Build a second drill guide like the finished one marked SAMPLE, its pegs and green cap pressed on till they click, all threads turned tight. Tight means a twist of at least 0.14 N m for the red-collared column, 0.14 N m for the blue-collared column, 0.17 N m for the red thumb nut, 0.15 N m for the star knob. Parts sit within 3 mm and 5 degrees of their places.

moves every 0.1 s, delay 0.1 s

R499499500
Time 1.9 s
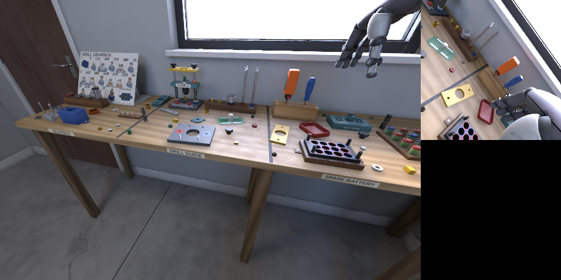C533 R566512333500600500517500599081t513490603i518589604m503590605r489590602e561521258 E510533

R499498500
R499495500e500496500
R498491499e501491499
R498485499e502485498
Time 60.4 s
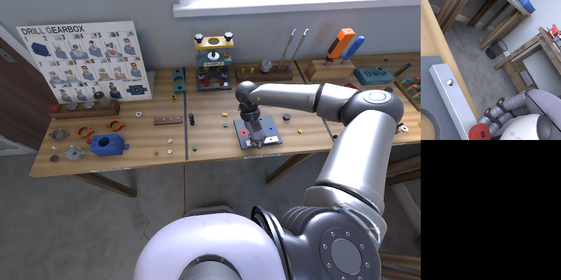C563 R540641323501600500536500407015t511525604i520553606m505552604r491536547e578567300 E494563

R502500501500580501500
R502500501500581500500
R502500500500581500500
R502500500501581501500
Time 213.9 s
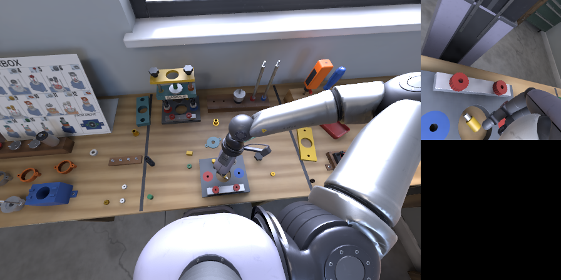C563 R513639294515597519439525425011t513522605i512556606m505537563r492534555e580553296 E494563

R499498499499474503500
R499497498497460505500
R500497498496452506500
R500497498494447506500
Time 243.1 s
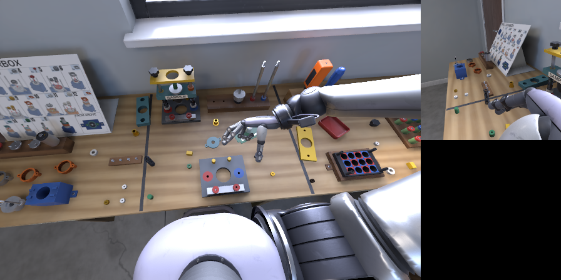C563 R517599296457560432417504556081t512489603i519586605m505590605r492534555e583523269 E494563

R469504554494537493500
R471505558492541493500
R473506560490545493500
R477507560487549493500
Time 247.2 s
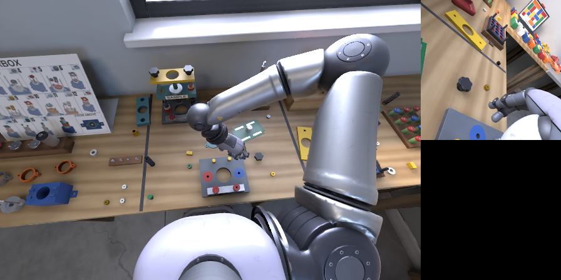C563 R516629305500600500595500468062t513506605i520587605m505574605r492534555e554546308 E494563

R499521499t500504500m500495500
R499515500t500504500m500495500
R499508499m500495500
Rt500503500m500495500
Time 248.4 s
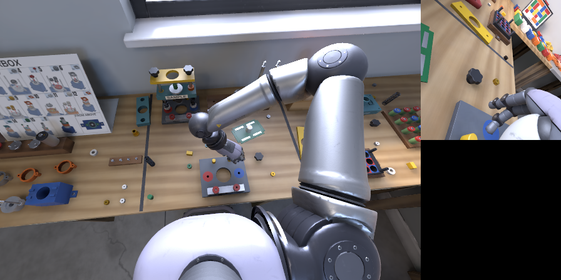C563 R516637305500600500595500468042t513517605i520587605m505556606r492534555e551550310 E494563

Rt500503500m500494500
Rt500503500m500495500
Rt500503500
Rt500504500
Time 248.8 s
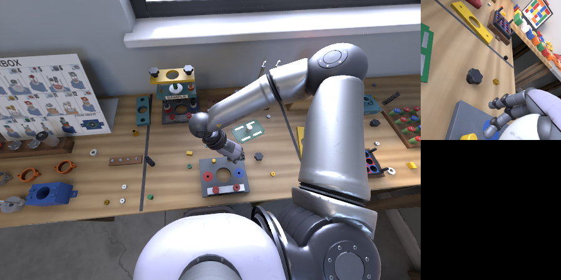C563 R516637305500600500595500468035t513520605i520587605m505549606r492534555e551550310 E494563

Rt500504500
Rt500504500
Rt500503500
Rt500503500
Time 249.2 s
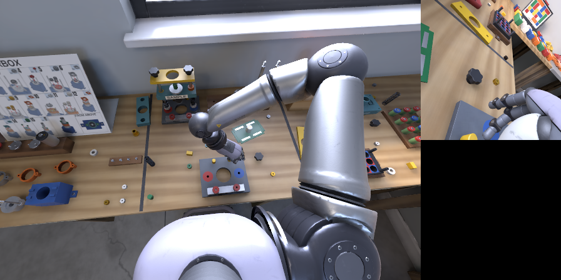C563 R516637305500600500595500468030t513524605i520587605m505547606r492534555e551550310 E494563

Rt500504500
Rt499504500
Rt499504500
Rt500507498i500496501m500496498
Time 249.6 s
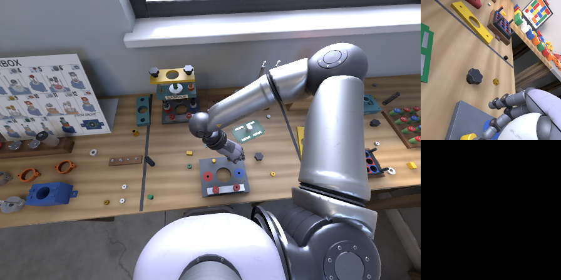C563 R516637305500600500595500468025t513529605i520587605m505547606r492534555e551550310 E494563

Rt500500499i501500500m500500499
Rt500501500i500497500m500501500
Rt500499501i500497500
Ri500496500
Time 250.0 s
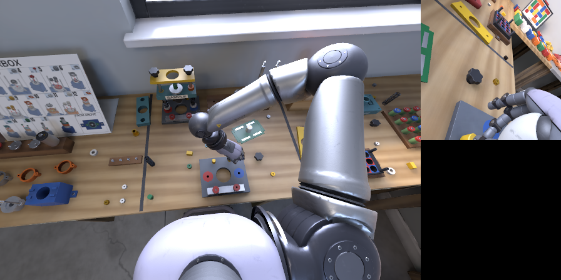C563 R516637305500600500595500468021t513531604i520584606m505547605r492534555e551550310 E494563

Ri500496499
Ri500497500
Ri500496500
Ri500495500
hold
Ri500496500
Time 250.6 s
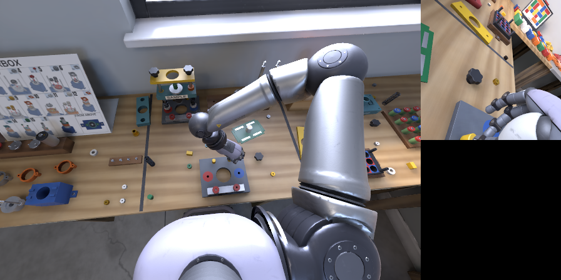C563 R516637305500600500595500468017t513532605i520575605m505547605r492534555e551550310 E494563

Ri500495500
Ri500495500
R499501500i500495500
R499502499i500495500
Ri500495500
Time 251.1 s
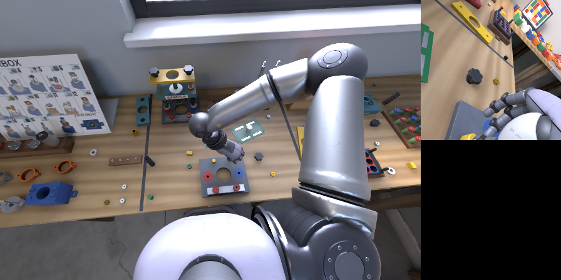C563 R516637305500600500595500468014t513532605i520569605m505547605r492534555e551550310 E494563

R499501499i500495500
Ri500495500
Ri500495500
Ri500495500
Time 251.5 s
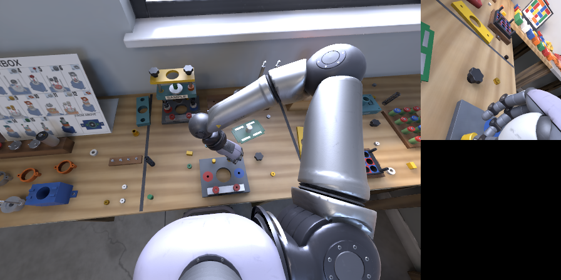C563 R516638305500600500595500468011t513532605i520564605m505547605r492534555e551551310 E494563

Ri500495500
Ri500495500
Ri500495500
Rt500493500m500506500
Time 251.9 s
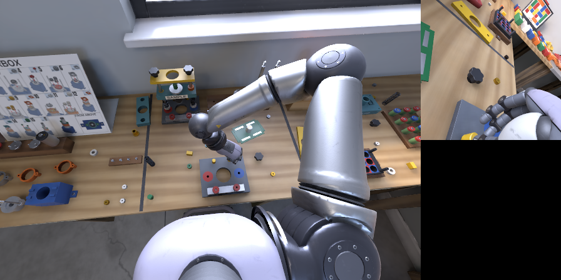C563 R516638305500600500595500468008t513532605i520557605m505547605r492534555e551551310 E494563

R499501499
hold
hold
Rm500501500
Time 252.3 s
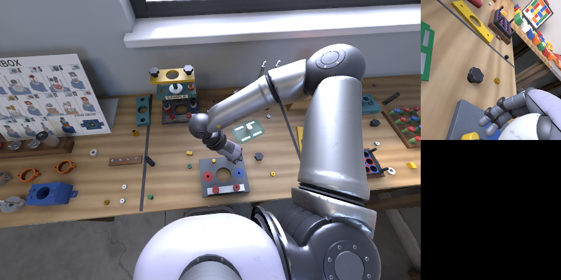C563 R516638305500600500595500468015t513526605i520554605m505553605r492534555e551551310 E494563

R499500500
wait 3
Rt500505500i500495500m500495500
hold
Rt500505500i500494500m500495500
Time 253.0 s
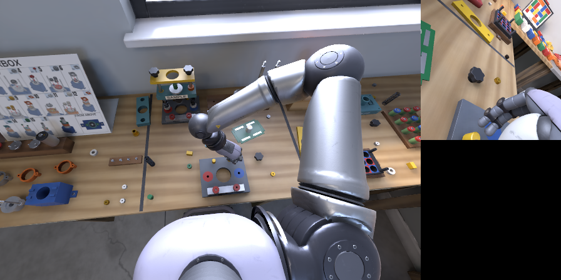C563 R516638305500600500595500468012t513527605i520552606m505551605r492534555e551551310 E494563

Rt500505499i500497499m500498499
Rt502520492i498490496m499491496r500500499
Rt501507498i500496499m500497499r500499500
Rt502519490i498490496m499490495r500500498
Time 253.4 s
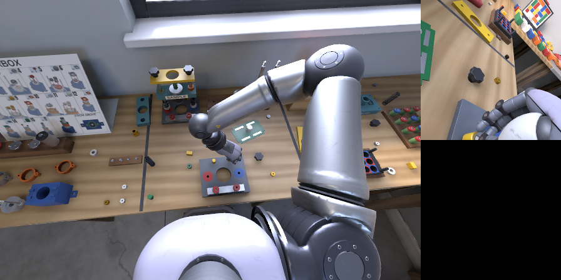C563 R516638305500600500595500468000t513538602i519545604m505545603r492534555e551551310 E494563

Rt502512494i499492497m500494497r500500497
R499500499t500494502i501502501m501503502r500500501
R499501499t500495502i501501500m501503502r500500501
Rt499493503i500502501m501503502r500500502
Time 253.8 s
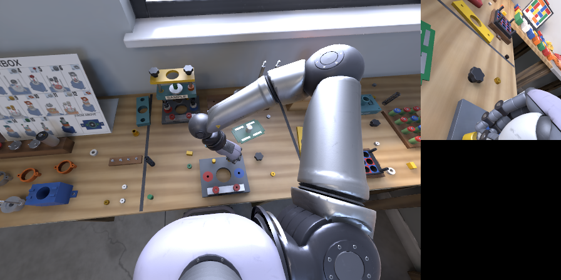C563 R516638305500600500595500468000t513538602i520545605m505544604r492533554e551551310 E494563

R500502500r500500501
R500502500
R500503500
R499503499m500501500
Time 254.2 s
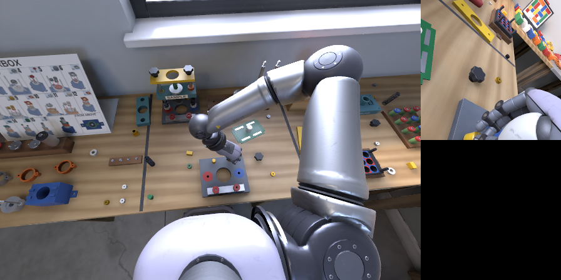C563 R516639305500600500595500468002t512532604i520547605m506546605r492533555e551551310 E494563

R499503499
R499504499
R499505500
R499505500
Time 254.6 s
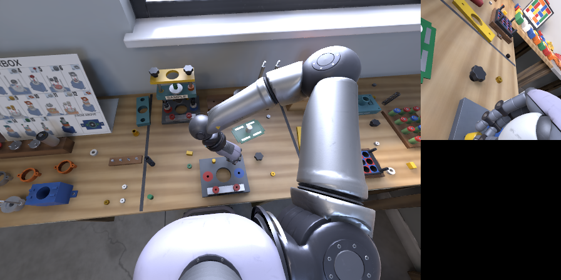C563 R516640305500600500595500468002t512532604i520547605m505546604r492533555e550552311 E494563

Rt501500500m500502502
Rm500503503
Rm500504504
hold
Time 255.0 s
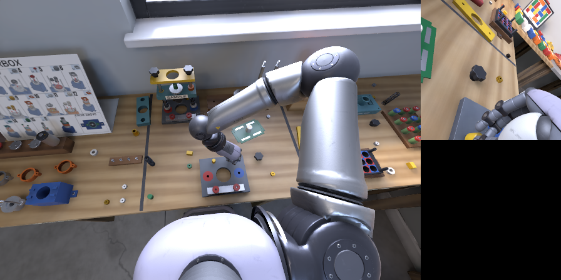C563 R516640305500600500595500468002t512531605i520547605m505544603r492533555e550552311 E494563

Rt501501500m500505504
Rm500506505
Rm500507505
hold
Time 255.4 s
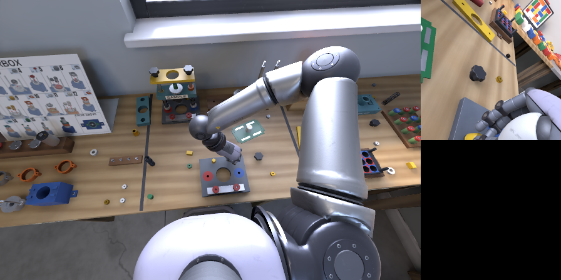C563 R516640305500600500595500468001t512531605i520547605m505544604r492533555e550552311 E494563

Rm501508505
R501505502t501501500m501509505
R501505503m501510505
R502506503
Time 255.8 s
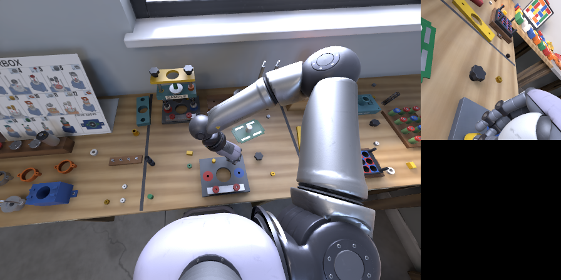C563 R516640305500600500595500468001t513532605i520547605m505544604r492533555e550552311 E494563

R501507503m501511506
R501507502t501501499m501512506
Rm501513506
hold
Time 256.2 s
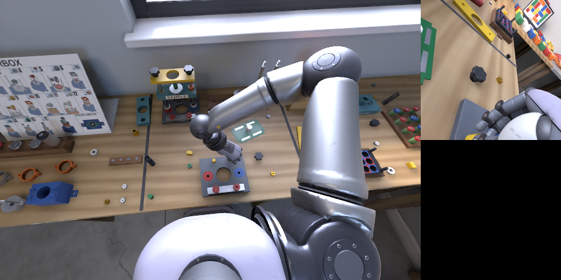C563 R516640306500600500595500468001t513532604i520547605m505543604r492533555e551552311 E494563

Rm501514507
Rm501515507
hold
Rm501516507
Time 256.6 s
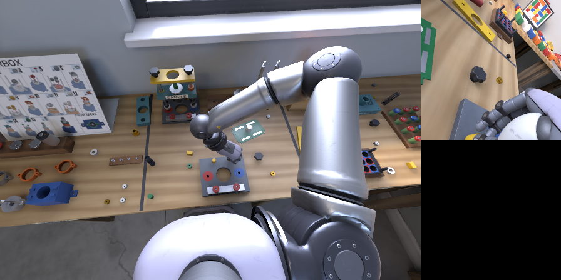C563 R516640306500600500595500468000t513532604i520547605m505544604r492533555e551552311 E494563

Rm502516507
Rt500500501m502516507
R499507502500500500500t499499501m501514506
hold
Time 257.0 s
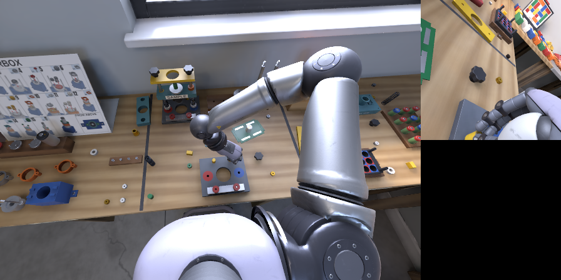C563 R517640306500600500595500468002t513533604i520547605m506548606r492533555e551552311 E494563

Rm501512505
hold
R498507502m501511505
hold
R497508503m501510505
Rm501509505
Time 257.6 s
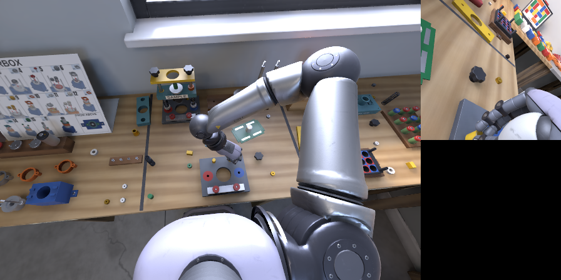C563 R516640306501600500595499468004t513532605i520547605m505549606r492533555e550552311 E494563

R498509502m501508505
hold
Rm501507505
Rm501506505
Rm501506504
Rm501506504
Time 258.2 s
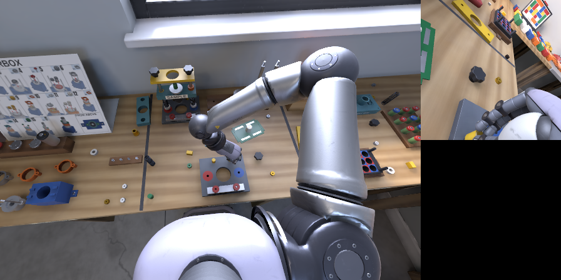C562 R516640306501600500595499468004t513532605i520547605m506549606r492533555e550552312 E494563

Rm501505504
hold
Rm500505503
hold
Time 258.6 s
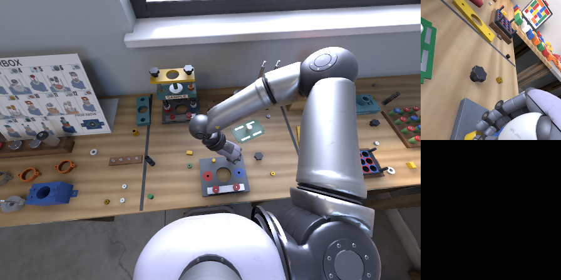C563 R516641306501600499595499468003t513532605i520547605m506548606r492533555e550552311 E494563

hold
R498508502
R498509502
R498510502m501506503
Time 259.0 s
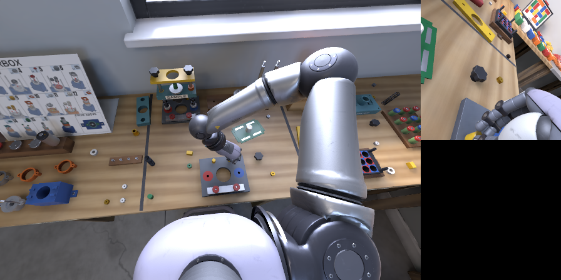C563 R516641306501600500595499468003t513532605i520547605m505547606r492533555e550553311 E494563

R498511502
R498513503
R497513503
R497513503
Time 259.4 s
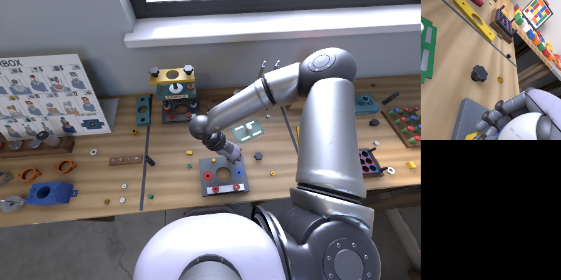C562 R516641306501600500595499468002t513532605i520547605m505546604r492533555e549553312 E494563

R497513503
Rt500501499m500507506
Rm500508507
hold
hold
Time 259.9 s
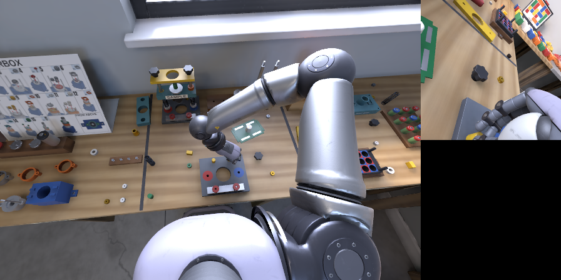C562 R516642307501600500595499468003t512531604i520547605m505546603r492533555e549553312 E494563

Rt501510497i499495498m500502502r500500499
R497508501t503521491i498489495m500495498r500500498
R497503499t505531484i497485493m499490495r500500497
R499499497t506532480i497486492m499488494
R500495496t506529482i497486493r500500498
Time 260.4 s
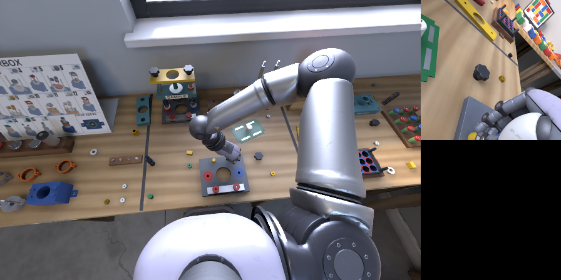C563 R516642306500600500595500468000t512537602i519543604m504543601r492534554e550553311 E494563

R501494496t505524485i497489494m500493496r500500498
R501494497t503519489i498491496m499495498r500500498
Rt500491503i500505502m500505504r500500504
hold
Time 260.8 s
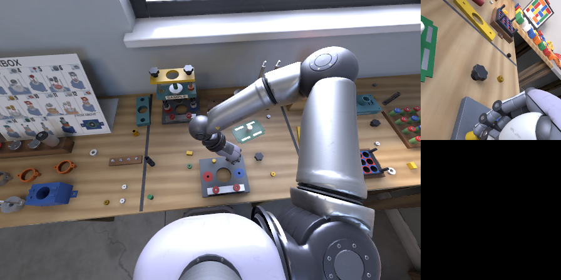C563 R516641305500600500595500468000t514548598i521538602m504540600r492534551e550552311 E494563

Ri500508503
hold
Rm501506503
hold
Rt499482505i501508501m501510503
Rt499477505i501513502m500514503
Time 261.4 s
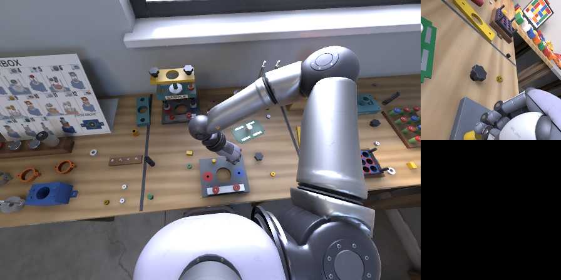C563 R516640305500600500595500468000t513546599i520542604m505541602r492534556e550552311 E494563

Rt498477505
hold
hold
Rt500498500
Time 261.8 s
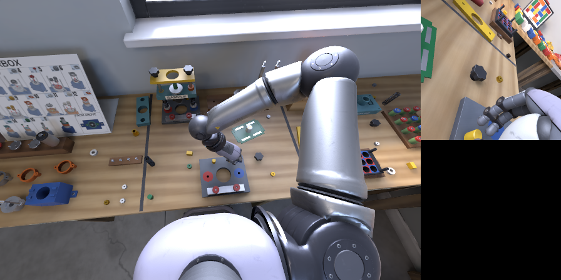C563 R516640305500600500595500468016t512526604i521554606m505554605r492534556e550552311 E494563

Rt501500500i499500499m501500500
hold
Rt501500501
hold
R500501499
R500504499
R500508499
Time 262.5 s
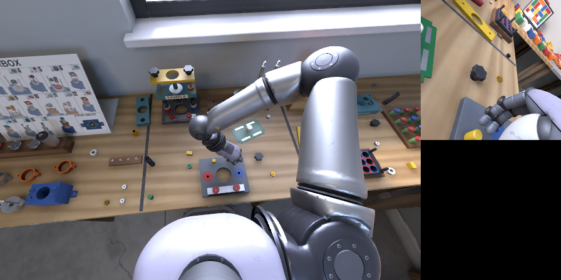C563 R516640305500600500595500468019t513524605i520555605m506555605r492534556e550552311 E494563

R499511500e499511503
R499511500e499511503
R499508500
hold
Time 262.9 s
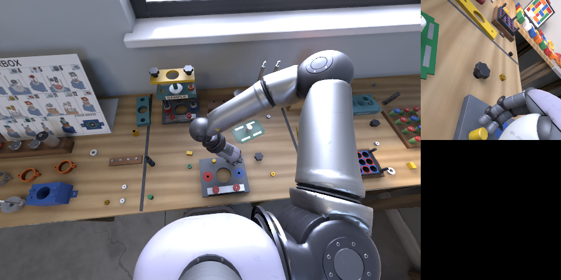C563 R516644305500600500595500468019t513524605i520555605m506555605r492534556e550555311 E494563

hold
hold
hold
R500496499
R500492499
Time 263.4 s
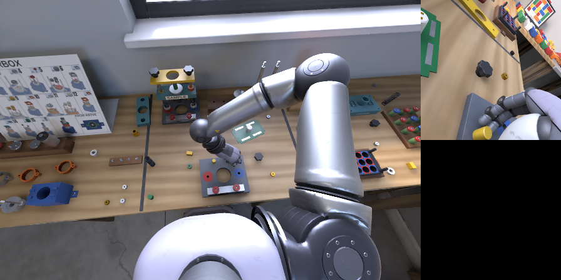C563 R516645305500600500595500468019t513524605i520555605m506555605r492534556e549556312 E494563

R500488499
R499487500
R499489499
R499491499
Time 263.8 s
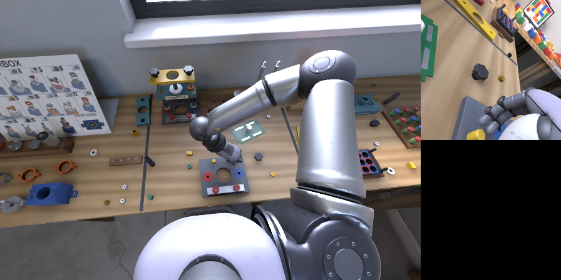C563 R516642305500600500595500468019t513524605i520555605m506555605r492534556e550554311 E494563

hold
hold
hold
hold
Rt500505500i500497500m500496500
